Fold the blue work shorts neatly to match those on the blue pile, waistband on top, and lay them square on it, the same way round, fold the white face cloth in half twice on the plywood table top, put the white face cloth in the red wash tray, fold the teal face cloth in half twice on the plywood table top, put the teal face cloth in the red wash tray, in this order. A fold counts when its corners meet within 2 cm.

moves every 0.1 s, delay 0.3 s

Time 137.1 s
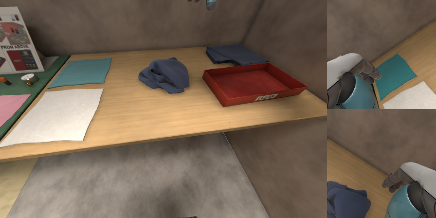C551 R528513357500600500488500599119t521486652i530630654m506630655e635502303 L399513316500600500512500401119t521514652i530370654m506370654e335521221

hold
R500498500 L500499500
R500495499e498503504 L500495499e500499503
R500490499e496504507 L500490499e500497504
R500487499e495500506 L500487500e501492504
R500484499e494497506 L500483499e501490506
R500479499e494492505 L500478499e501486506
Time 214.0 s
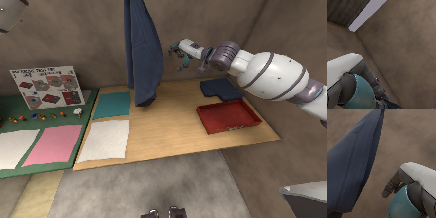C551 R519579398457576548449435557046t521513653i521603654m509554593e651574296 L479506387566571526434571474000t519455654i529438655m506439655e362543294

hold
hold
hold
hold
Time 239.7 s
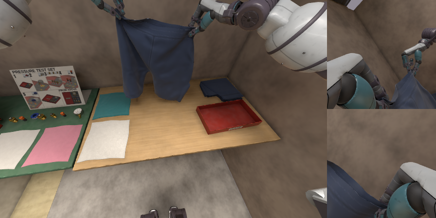C551 R536545407455578543471441575000t521546654i525565655m509556579e654556297 L460528400554580526428559464000t519455654i529438655m506439655e359548291

R506486505502506492500 L500507503500500501500
R505490504501504494500 L500505502500500501500
R503494502501502497500 L500502501
hold
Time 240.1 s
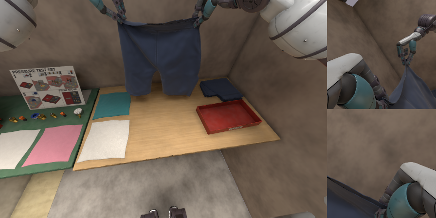C551 R540536411472581551470442576000t521546654i525565655m509556579e651551302 L460532402552581525427558463000t519455654i529438655m506439655e359548292

hold
hold
hold
hold
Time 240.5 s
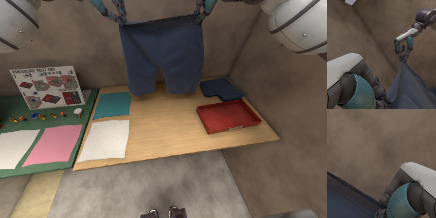C551 R542534412479582553470443576000t521546654i525565655m509556579e650549304 L460534403552582525427558463000t519455654i529438655m506438655e360549292

hold
hold
hold
hold
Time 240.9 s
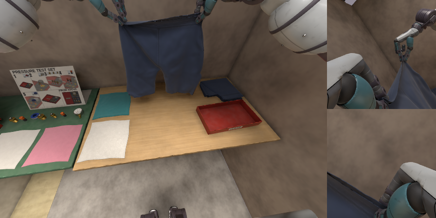C551 R542534412479582553470443576000t521546654i525565655m509556579e650549304 L460534403552582525427558463000t519455654i529438655m506438655e360549292

hold
hold
hold
hold
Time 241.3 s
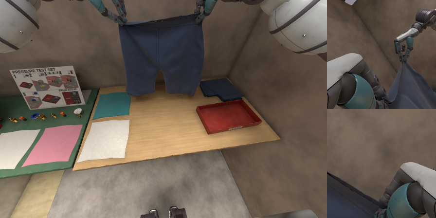C551 R542534412479582553470443576000t521546654i525565655m509556579e650549304 L460534403552582525427558463000t519455654i529438655m506438655e360549292

hold
hold
hold
hold
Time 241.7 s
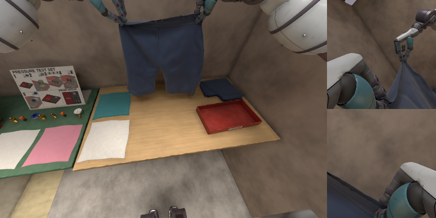C551 R542534412479582553470443576000t521546654i525565655m509556579e650549304 L460534403552582525427558463000t519455654i529438655m506438655e360549292

hold
hold
hold
hold
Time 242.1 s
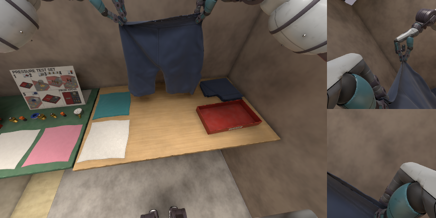C551 R542534412479582553470443576000t521546654i525565655m509556579e650549304 L460534403552582525427558463000t519455654i529438655m506438655e360549292

hold
hold
hold
hold
